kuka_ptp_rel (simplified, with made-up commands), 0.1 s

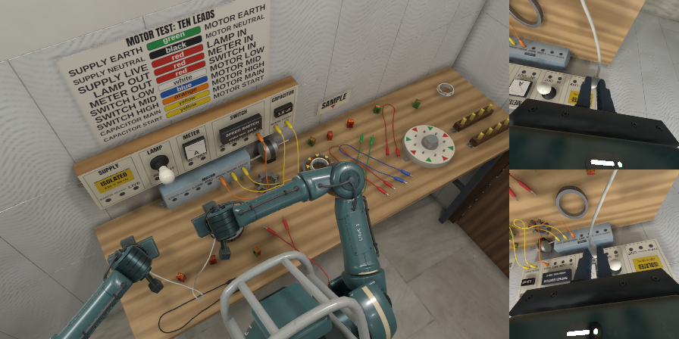R joints 127 16 -96 105 91 -85 88, 450 2 302, 57 -1 -82, -1 100 -2, 11. L joints 134 56 -104 121 91 -82 64, 454 216 307, 58 1 -82, 0 100 1, 12. Torso joints 365. Base. Camera -64 133 1288, 50 -26 -83, -48 -88 -1

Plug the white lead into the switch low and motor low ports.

R: PTP_REL {A1 -0.04, A2 0.15, A3 -0.02, A4 0.07, A5 -0.03, A6 0.05, A7 -0.05}
R: GRIP(0.3)
L: PTP_REL {A1 -0.03, A2 -0.19, A3 0.00, A4 -0.09, A5 0.00, A6 0.00, A7 0.07}
L: GRIP(0.2)
SET_base({forward -1.3, left -11.4, turn_left -0.04})
